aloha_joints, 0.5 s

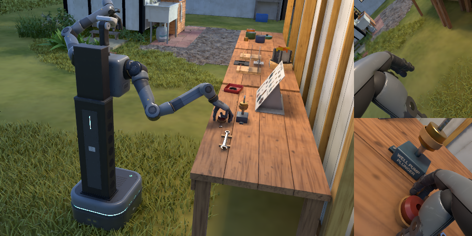R joints -31 30 68 106 28 -83 25, 84 -774 866, -1 -2 -100, 17 -99 1, 74, tips 17 1 124, 28 91 125, 6 92 125, -13 40 66. L joints 98 70 -50 100 85 -99 52, 577 184 1253, 0 0 -100, -100 -1 0, 96, tips 17 13 122, 29 -106 123, 6 -107 125, -18 -107 121. Torso joints 567. Base. Camera -1837 -1078 1719, 87 27 -41, 31 -95 4
[1.709, 1.223, -0.870, 1.752, 1.489, -1.723, 0.911, 1.00, 0.017, 0.013, 0.122, 0.029, -0.106, 0.123, 0.006, -0.107, 0.125, -0.018, -0.107, 0.121, -0.548, 0.525, 1.189, 1.857, 0.488, -1.442, 0.436, 0.77, 0.017, 0.001, 0.124, 0.028, 0.091, 0.125, 0.006, 0.092, 0.125, -0.013, 0.040, 0.066, 0.567, 0.000, 0.000, 0.000]

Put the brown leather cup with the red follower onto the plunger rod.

[1.709, 1.222, -0.870, 1.752, 1.489, -1.723, 0.911, 1.00, 0.017, 0.013, 0.122, 0.029, -0.106, 0.123, 0.006, -0.107, 0.125, -0.018, -0.107, 0.121, -0.547, 0.525, 1.189, 1.856, 0.488, -1.442, 0.436, 0.61, 0.017, 0.009, 0.124, 0.027, 0.085, 0.125, 0.006, 0.082, 0.125, -0.013, 0.040, 0.066, 0.567, 0.000, 0.000, 0.000]
